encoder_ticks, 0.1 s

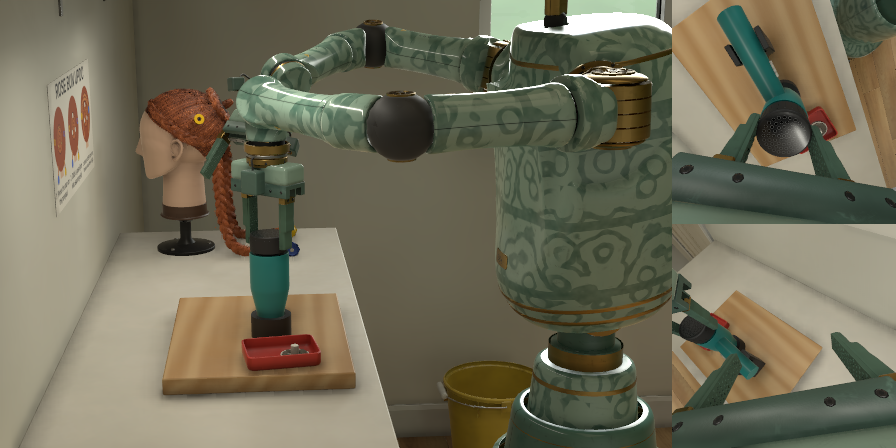R joints 109 49 -106 104 -106 44 3, 590 -145 251, 49 49 -72, 71 -71 1, 110. L joints 97 14 -89 76 -127 110 72, 545 52 188, 0 0 -100, -72 70 0, 58. Torso joints 307. Base. Camera 655 1696 627, -13 -96 -25, -99 13 -1
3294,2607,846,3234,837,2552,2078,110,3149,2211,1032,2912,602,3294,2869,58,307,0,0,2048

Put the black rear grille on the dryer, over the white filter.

3294,2606,847,3233,838,2553,2077,110,3165,2211,1006,2917,628,3269,2573,48,307,0,0,2048
